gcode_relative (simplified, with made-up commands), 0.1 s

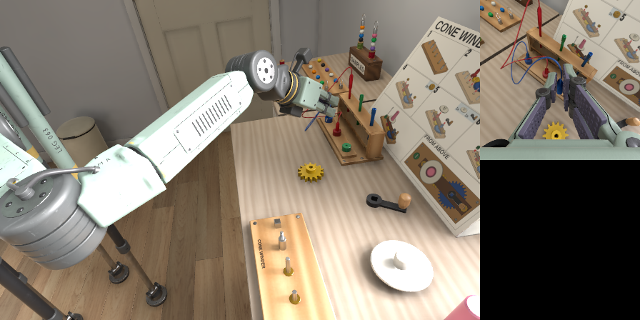R 742 481 933, 32 74 -60, 95 -28 16, 8. Camera 927 -107 1286, -48 61 -63, 84 52 -13

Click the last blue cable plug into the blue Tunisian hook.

G91 G1 X18.0 Y9.1 Z8.1 A6.7 B-0.2 C-1.0 S0.0
